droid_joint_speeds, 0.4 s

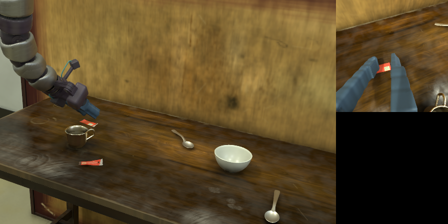R joints -67 22 21 26 18 -16 150, 544 461 50, 69 31 -66, 50 -86 11, 36. Torso joints 206. Camera 306 -834 592, 34 86 -37, 94 -34 6

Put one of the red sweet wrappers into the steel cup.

[-0.04, 0.03, 0.00, -0.02, -0.01, 0.01, 0.05, 0.69, 0.000]
